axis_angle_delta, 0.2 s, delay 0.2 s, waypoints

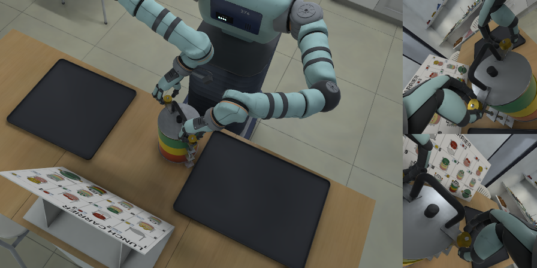R 525 -71 183, 0 0 -100, 75 -67 0, 27, tips 9 19 104, 21 59 105, 4 58 105. L 621 58 185, 0 0 -100, -51 86 0, 19, tips 13 -23 104, 20 -54 105, 5 -56 105. Base. Camera 1118 222 1125, -48 -13 -87, -40 91 8

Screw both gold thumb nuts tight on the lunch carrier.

right position: -0.1 -0.2 0.0; rotation: 0.09 0.02 1.00 0.9; gripper: 2.7; thumb: 0.3 0.0 0.1; index: -0.1 0.0 0.0; middle: 0.2 0.1 0.0
left position: 0.0 0.0 0.0; rotation: 0.83 0.36 0.44 0.1; gripper: 2.3; thumb: 0.0 0.2 0.0; index: 0.0 -0.2 0.0; middle: 0.0 -0.2 0.0
base: 0.0 0.0 0.0
